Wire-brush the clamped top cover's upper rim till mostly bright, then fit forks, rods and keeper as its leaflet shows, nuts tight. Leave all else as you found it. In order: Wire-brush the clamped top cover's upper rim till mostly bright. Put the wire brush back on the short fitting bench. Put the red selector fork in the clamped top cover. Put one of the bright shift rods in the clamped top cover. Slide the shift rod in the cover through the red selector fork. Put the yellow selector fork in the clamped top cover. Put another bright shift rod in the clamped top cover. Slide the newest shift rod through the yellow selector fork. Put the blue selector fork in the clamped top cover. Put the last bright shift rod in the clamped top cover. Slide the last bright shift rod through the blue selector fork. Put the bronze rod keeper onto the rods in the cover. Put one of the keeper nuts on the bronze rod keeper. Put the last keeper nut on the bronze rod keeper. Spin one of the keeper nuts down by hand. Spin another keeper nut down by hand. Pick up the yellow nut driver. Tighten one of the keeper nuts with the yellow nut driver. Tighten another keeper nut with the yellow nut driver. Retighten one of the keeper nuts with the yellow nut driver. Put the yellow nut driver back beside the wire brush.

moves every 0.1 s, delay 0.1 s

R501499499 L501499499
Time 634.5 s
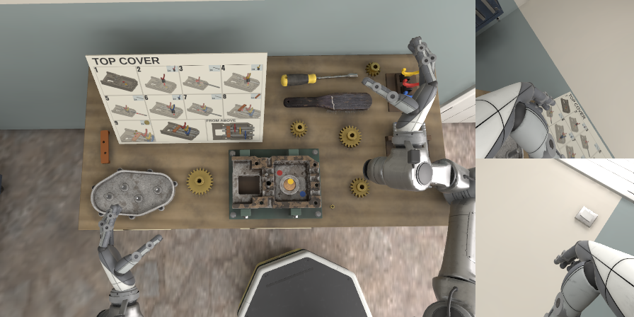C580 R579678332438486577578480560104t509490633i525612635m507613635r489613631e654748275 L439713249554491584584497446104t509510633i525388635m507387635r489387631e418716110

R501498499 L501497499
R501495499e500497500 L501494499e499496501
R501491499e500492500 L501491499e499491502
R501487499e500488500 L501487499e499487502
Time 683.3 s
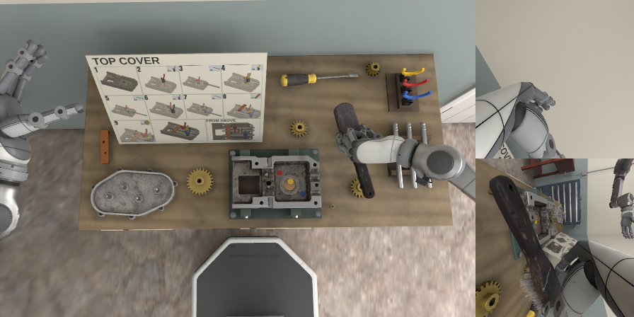C580 R572729311475567570405497469030t513517634i518577636m507549567r489547560e659676219 L426635306579491561561497421104t509510633i525388635m507387635r489387631e359638182

R524498544501506499500
R516501536500517499500
R506505523500525499500
R499505512500525499500t509542487
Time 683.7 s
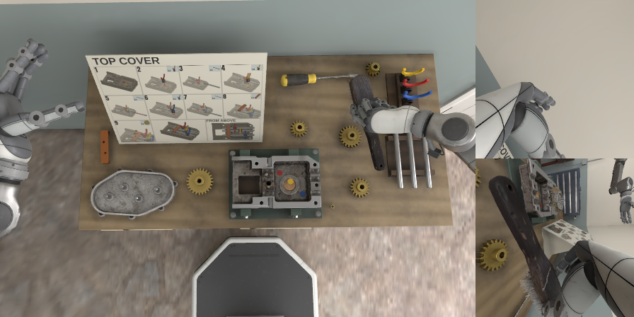C580 R581730328483567572402497480030t513517634i518577636m507549567r489547560e655679226 L426635306579491561561497421104t509510633i525388635m507387635r489387631e359638182

R496502504501519499500t509542487
R496500501501513500500t509542487
R495501500500510500500t509542487
R495501500500508500500t510542487
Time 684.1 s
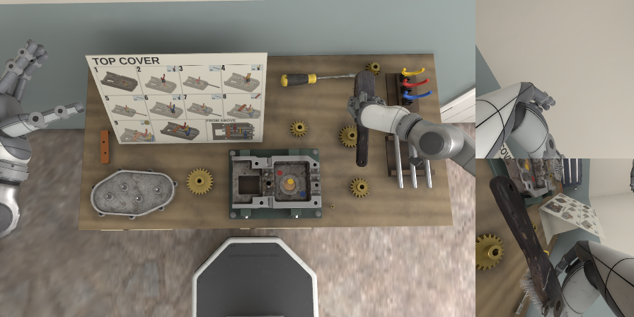C580 R581731331503567574400498506030t513517634i518577636m507549567r489547560e656669232 L426635306579491561561497421104t509510633i525388635m507387635r489387631e359638182

R490498499500506502500t510542487
R494499499500507501500t510542487e487455535
R498502501499515500500t510542487e481462536
R501506505499523499500t510542487
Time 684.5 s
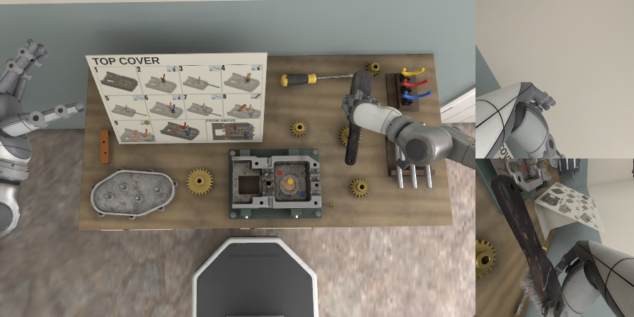C580 R579732332511566574402496518030t513517634i518577636m507549567r489547560e653650245 L426635306579491561561497421104t509510633i525388635m507387635r489387631e359638182

R499508505499527498500t510542487
R496509505499528498500t510542487
R494508505500529498500t510542487
R492508505500529499500t510542487e466514531
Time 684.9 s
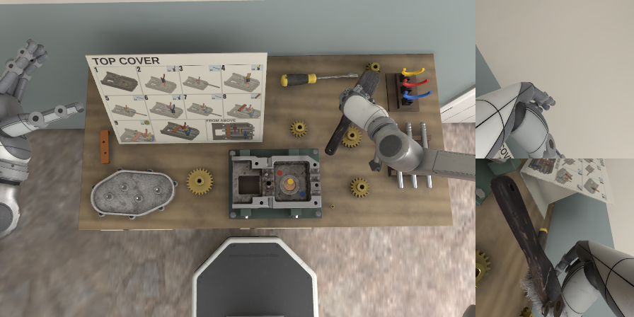C580 R579735335538567564416497553030t513517634i518577636m507549567r489547560e643644259 L426635306579491561561497421104t509510633i525388635m507387635r489387631e359638182

R492508505500529499500t510542487e465516529
R491508506500529499500t510542487e463519527
R491507507500528500500t510542487e463522523
R491507507500528500500t510542487e463523520
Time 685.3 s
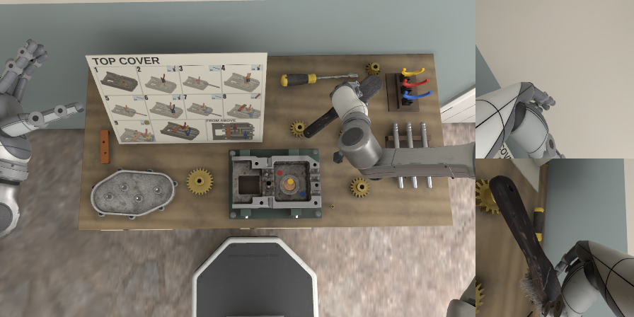C580 R578738337561567543444498583030t513517634i518577636m507549567r489547560e630650270 L426635306579491561561497421104t509510633i525388635m507387635r489387631e359638182

R493507507500529500500t510542487e461525518
R493508507500528500500t510542487e461523516
R493507506500524500500t510542487e465521512
R494505504500519500500t510542487e471516509
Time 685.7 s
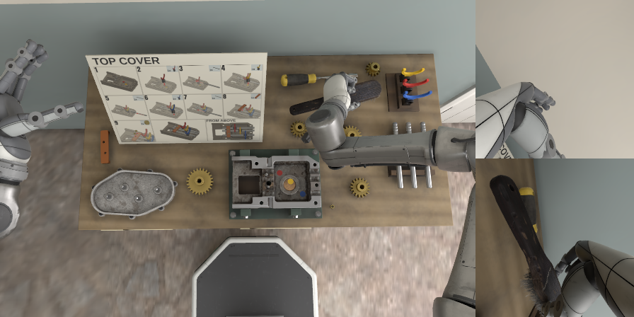C580 R576741340573566515481498598030t513517634i518577636m507549567r489547560e615658277 L426635306579491561561497421104t509510633i525388635m507387635r489387631e359638182

R496503502500511500500t510542487
R498501500500504501500t510542487
Rt510542487
Rt510542487
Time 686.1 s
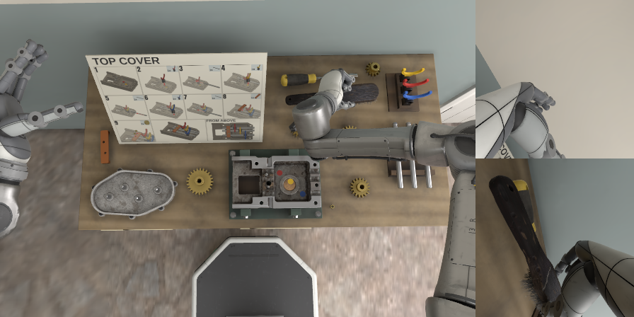C580 R575742341575567505495499600030t513517634i518577636m507549567r489547560e608662280 L426635306579491561561497421104t509510633i525388635m507387635r489387631e359638182

Rt510542487
Rt510542487
R500502499t511542487
R501510499t511542487
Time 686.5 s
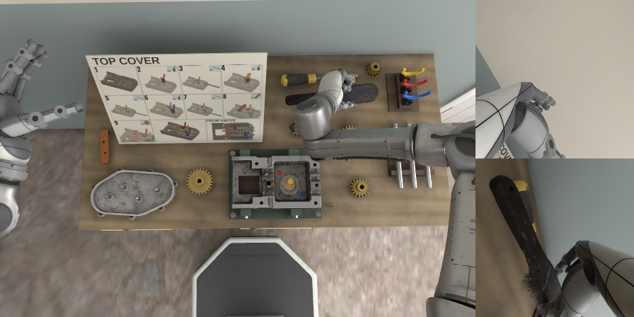C580 R575742341574567505494499600030t513517634i518577636m507549567r489547560e608662280 L426635306579491561561497421104t509510633i525388635m507387635r489387631e359638182

R501517499t511542487
R501520499t511542487
R501518499t511542487
R500515499501500500500t511542487
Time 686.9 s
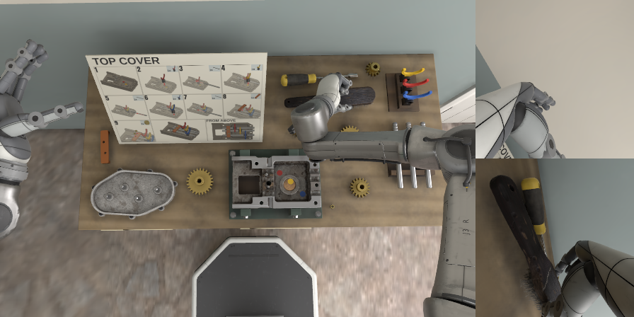C580 R575750341574567505495499600030t513517634i518577636m507549567r489547560e606667279 L426635306579491561561497421104t509510633i525388635m507387635r489387631e359638182

R500511498t511542487
Rt511542487
Rt511542486
R501500499t511542486i505460484
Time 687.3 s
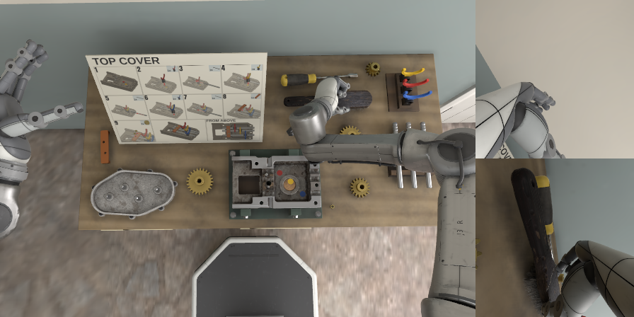C580 R575753341574567505495498600030t513517634i518578636m507549567r489547560e605670278 L426635306579491561561497421104t509510633i525388635m507387635r489387631e359638182

Rt511542486
Rt507529494i503473492
Rt502507499i503493499
Rt500499500i502500500
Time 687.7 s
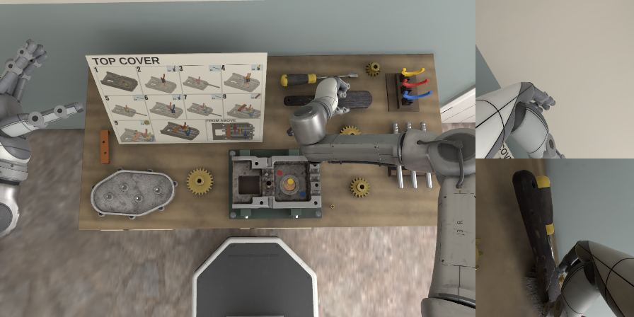C580 R575754341574567505495498600030t513517634i516578636m507549567r489547560e605670278 L426635306579491561561497421104t509510633i525388635m507387635r489387631e359638182

Ri502500500
Ri501500500
Rt500501500i501501500
Rt499498500i500503500
Rt499496500i499508500m500499505r500498504
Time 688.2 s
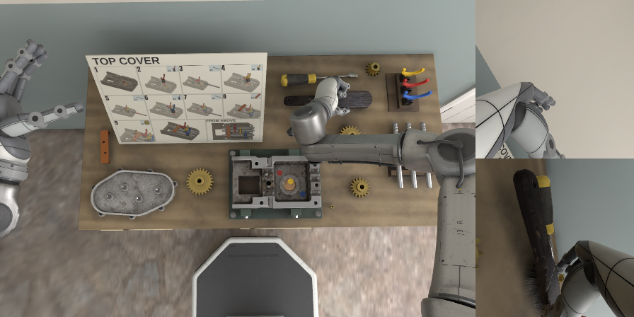C580 R575754341574567505495498600034t513514634i518580636m507549567r489547560e605670278 L426635306579491561561497421104t509510633i525388635m507387635r489387631e359638182

Rt499495500i499509500m500498508r500497507
Rt500498500m500498508r500497507
Rt500501500m500500506r500499506
Rm500500505r500499504
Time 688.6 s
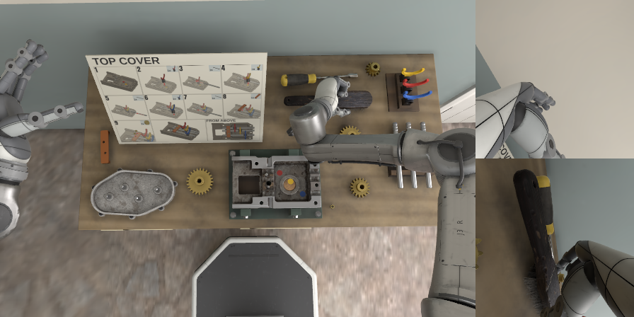C580 R575754341574567505495498600042t512510634i517589636m507547576r489544567e605670278 L426635306579491561561497421104t509510633i525388635m507387635r489387631e359638182

Rr500500503
Rm500500502
R501497499i499500499
R501488499e501491503
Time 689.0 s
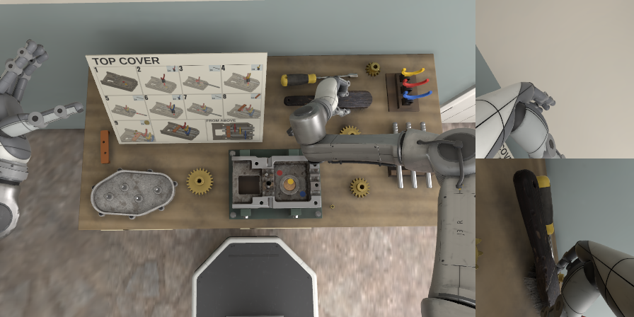C580 R575754341574567505495498600040t512512634i517590636m507547580r489544571e605670278 L426635306579491561561497421104t509510633i525388635m507387635r489387631e359638182

R501480499e503486504
R501478499
R501482499
R501489500
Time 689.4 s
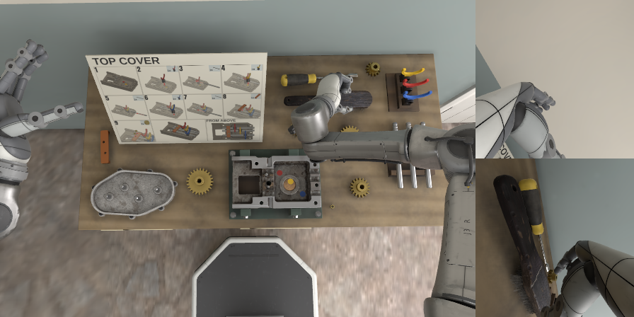C580 R575747341574567505495498600040t512512634i516590635m507547580r489544571e607666279 L426635306579491561561497421104t509510633i525388635m507387635r489387631e359638182

hold
hold
R509488499500493500500t499498500i500503500
R518476499500484499500t499494500i500506500
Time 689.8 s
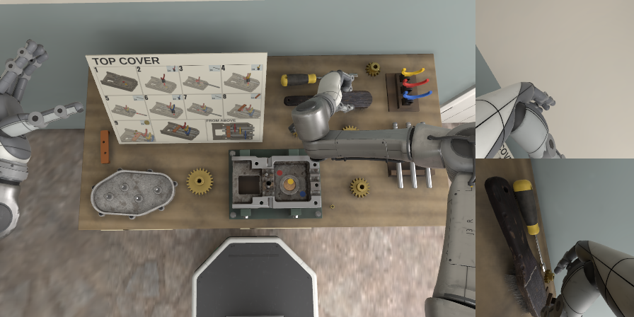C580 R575745341574567506494498600040t512512634i516590635m507547580r489544571e607664279 L426635306579491561561497421104t509510633i525388635m507387635r489387631e359638182

R528468499500476499500t498491500i500509500e548461485
R533467499500471500500t499493500e553457478
R536469499500469500500
R537474499500468500500
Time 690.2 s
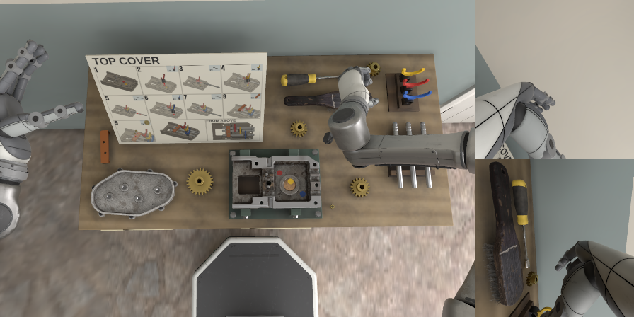C580 R585732342569565532459498591053t511503634i516599635m507547580r489544571e625650274 L426635306579491561561497421104t509510633i525388635m507387635r489387631e359638182

R537479500500468500500
R538483500500468500500
R537486501500467500500
R536490500500468500500e535503452 Le500499503
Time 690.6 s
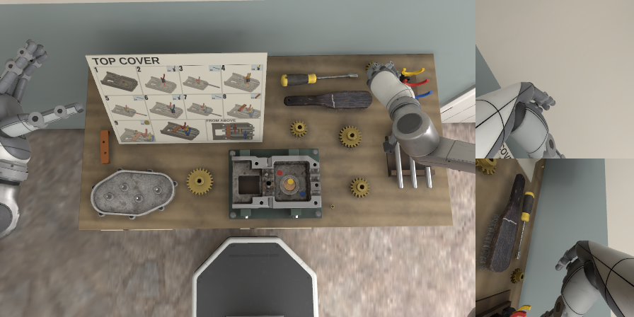C580 R597724344552565556427498569054t511503634i516599635m507547580r489544571e646639256 L426635306579491561561497421104t509510633i525388635m507387635r489387631e359638182

R529495499500476500500e525516461
R520501499499485500500e516528472
R513502500499489500500
R512500501499490499500
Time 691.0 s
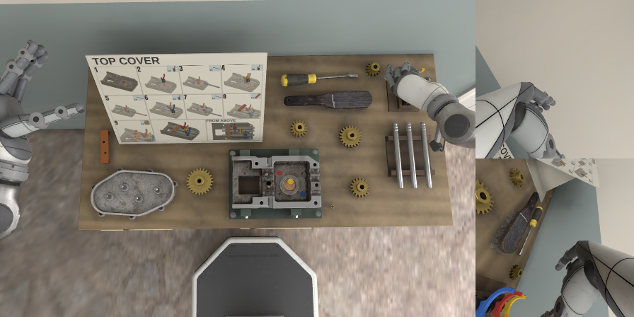C580 R607722345528564571408499538054t511503634i516599635m507547580r489544571e657643240 L426635306579491561561498421104t509510633i525388635m507387635r489387631e359638182

R516499499500491499500
R516499498500491500500
R520503500500486500500
R527511503500478500500
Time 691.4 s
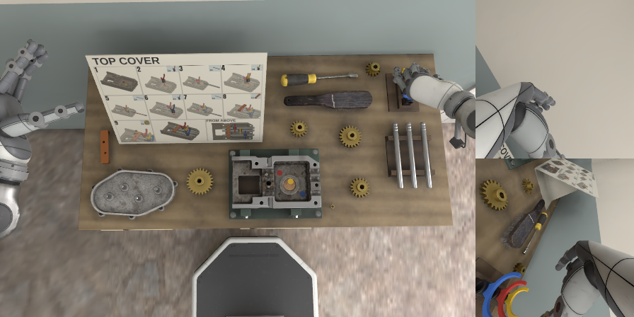C580 R613722345519565574403500525054t511503634i516599635m507547580r489544571e660662229 L426635306579491561561497421104t509510633i525388635m507387635r489387631e359638182

R527519503501477501500
R517521502502485501500
R506517501501494500500
R500508500
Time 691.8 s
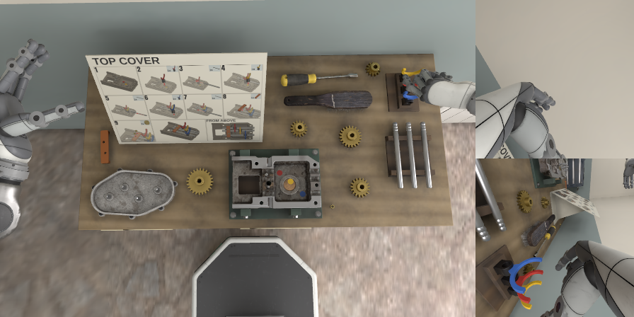C580 R621730346498564576400499498054t511503634i516599635m507547580r489544571e655679227 L426635306579491561561497421104t509510633i525388635m507387635r489387631e359638182

hold
hold
hold
hold
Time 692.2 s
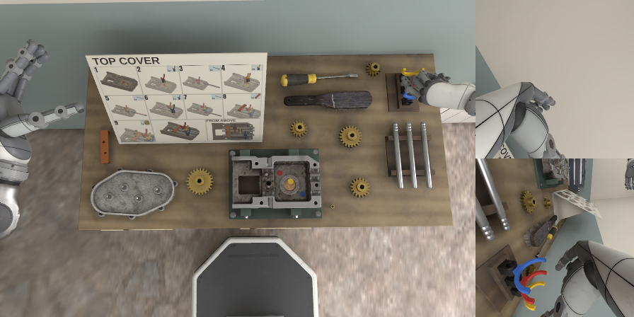C580 R621731346499564576400500498054t511503634i516599635m507547580r489544571e654680227 L426635306579491561561497421104t509510633i525388635m507387635r489387631e359638182

hold
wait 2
R499508501
R498516503
R499519503
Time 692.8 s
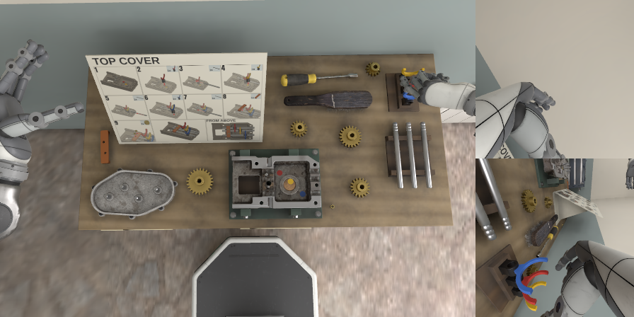C580 R621734346498564576400500498054t511503634i516599635m507547580r489544571e653681228 L426635306579491561561497421104t509510633i525388635m507387635r489387631e359638182

R500515501
R500509499
hold
hold
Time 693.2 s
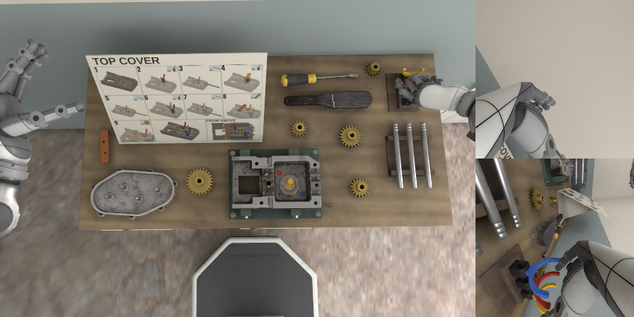C580 R621739347498564576400500498054t511503634i516599635m507547580r489544571e650685229 L426635306579491561561497421104t509510633i525388635m507387635r489387631e359638182

hold
Rt500502500i500496500
Rt501505500i500493500
Rt501505500i500493500
Rt501505500i500493500
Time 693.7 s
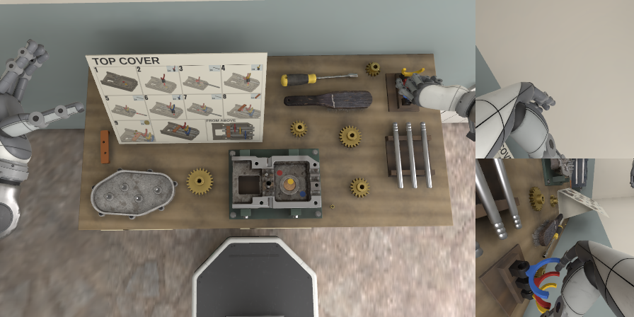C580 R621739347499564576400500498050t511504634i516595635m507547580r489544571e650685229 L426635306579491561561497421104t509510633i525388635m507387635r489387631e359638182

Rt501505500i500493500
Rt501505500
Rt500503500
Rt500511500i501488500m500500498r500500498
Rt501520499i502480498m500500496r500500497
Rt501523498i502478497r500500497
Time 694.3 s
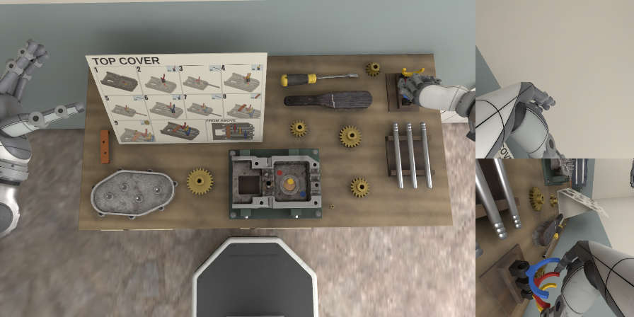C580 R621739347499564576400500498042t512509634i516589635m507547579r489544571e650685229 L426635306579491561561497421104t509510633i525388635m507387635r489387631e359638182

Rt501523498i502477497m500500497r500500497
Rt501522498m500500497r500500497
Rt501522498m500500497r500500497
Rt501522498m500500497r500501497
